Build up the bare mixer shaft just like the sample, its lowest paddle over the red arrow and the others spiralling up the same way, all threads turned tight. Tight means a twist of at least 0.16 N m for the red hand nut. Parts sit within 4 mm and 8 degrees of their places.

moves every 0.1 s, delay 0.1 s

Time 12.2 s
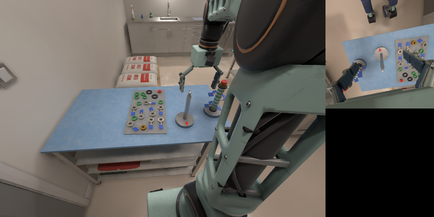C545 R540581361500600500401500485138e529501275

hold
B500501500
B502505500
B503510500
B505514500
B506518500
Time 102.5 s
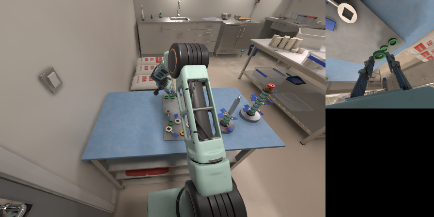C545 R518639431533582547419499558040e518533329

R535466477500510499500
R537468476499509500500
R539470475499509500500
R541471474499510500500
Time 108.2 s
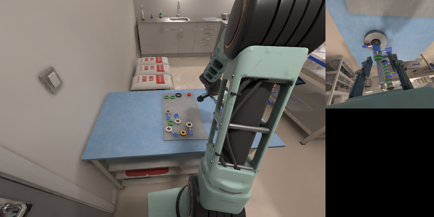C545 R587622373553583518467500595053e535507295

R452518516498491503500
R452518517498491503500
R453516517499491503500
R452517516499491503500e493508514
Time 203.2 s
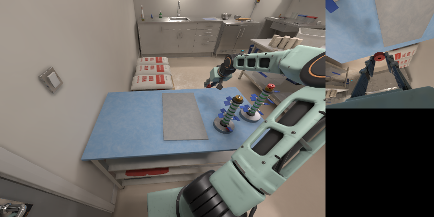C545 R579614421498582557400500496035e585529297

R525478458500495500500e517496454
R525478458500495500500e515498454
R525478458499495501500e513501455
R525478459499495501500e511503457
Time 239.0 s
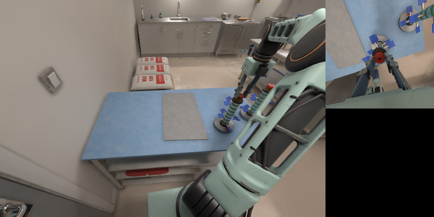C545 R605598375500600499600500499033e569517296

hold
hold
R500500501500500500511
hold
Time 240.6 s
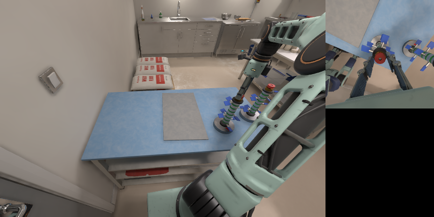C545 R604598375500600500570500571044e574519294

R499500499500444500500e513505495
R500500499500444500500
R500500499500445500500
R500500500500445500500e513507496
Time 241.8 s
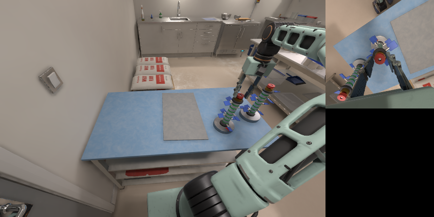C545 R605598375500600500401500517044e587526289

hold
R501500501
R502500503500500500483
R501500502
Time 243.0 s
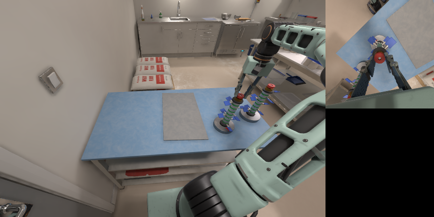C545 R605598375500600500406500534033e586526290

R499500501500552500500
R500500501500553500500e491494504
R500500502500553501500
R500500502500552500500
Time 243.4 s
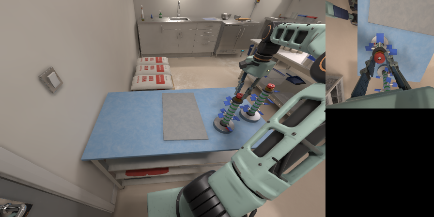C545 R605598375500600499464500593033e581522292

R500500502500547500500
R500500502500534500500
R500500502500522500500e498499502
R500500503500510500500
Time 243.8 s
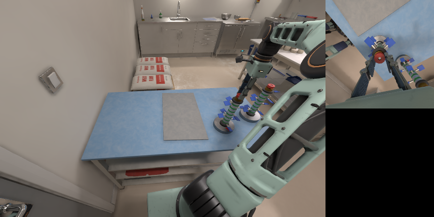C545 R605598375499600499530501595033e576520294

R500500503500503500500
hold
hold
R500500503500502500500
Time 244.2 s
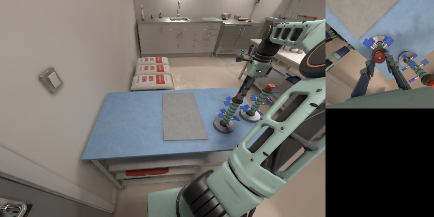C545 R605598376499600499540501592033e576520294

R500500502500504500500
R500500502501509499500
R500500502501513499500
R500500503500515500500
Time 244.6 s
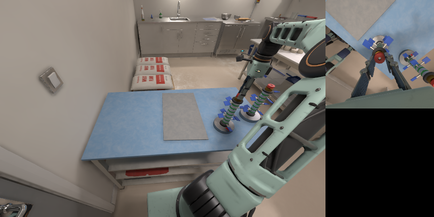C545 R605598375499600499544501590033e576520294

R501500502500516500500
R500500501500500500500
hold
hold
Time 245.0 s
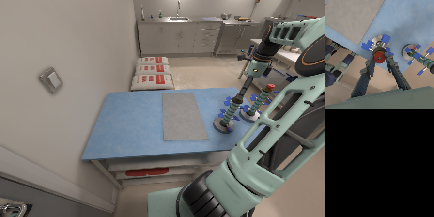C545 R605598375499600499559501580033e575519294

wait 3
R500500501500500500500
R500500500500502500500
R500500500500507500500
R501500500500511500500
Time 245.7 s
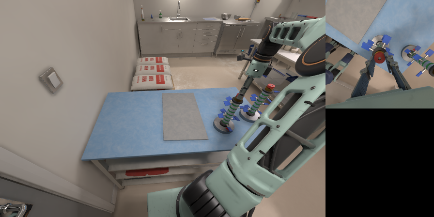C545 R605598375499600499559501581033e574519294

R501500500500512499500
R501500500500512499500
R501500499500509500500
R501500499501506500500
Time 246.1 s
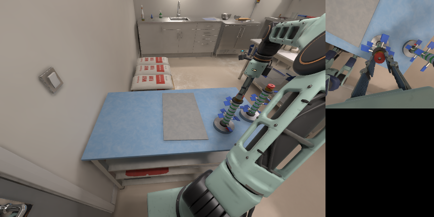C545 R605598375500600499571501570033e573519295

hold
hold
R501500500500501499519
hold
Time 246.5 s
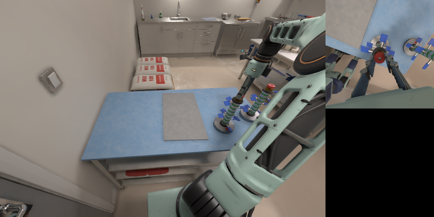C545 R605598375499600500574501567033e573518294

hold
hold
R500499500500500500519
R500495500
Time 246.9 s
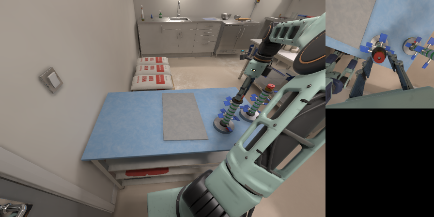C545 R605598375500600500575500567052e573518294

R499488500
R498477499
R497469495e496496495
R492468487e491490487
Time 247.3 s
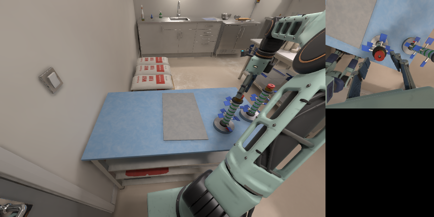C545 R605594375500600500575500567070e571517294

R486472478e484484481
R481475474e479481477
R481480474
R487487480
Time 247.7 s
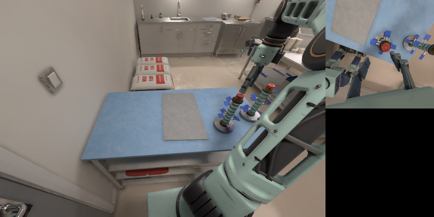C545 R601581368500600500575499567070e565511286

R492492487
R496497495
hold
hold
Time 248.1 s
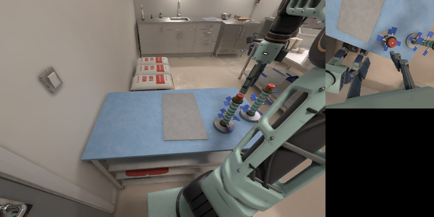C545 R595576361500600500575499567070e559507280

R501500500
hold
hold
hold
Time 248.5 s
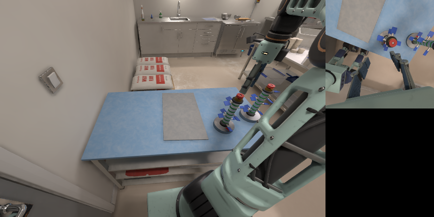C545 R595576361500600500575500567070e559507281

hold
hold
hold
hold
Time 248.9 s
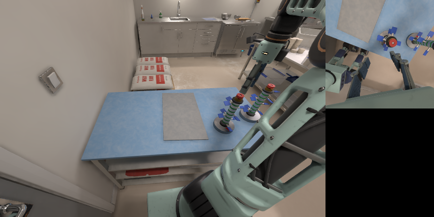C545 R595576361500600500575500567070e559507281

hold
hold
hold
hold
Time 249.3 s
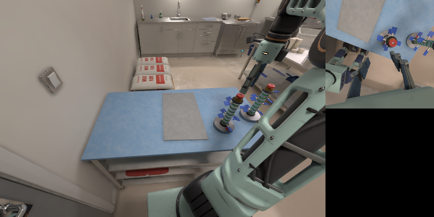C545 R595576361500600500575500567070e559507281

done
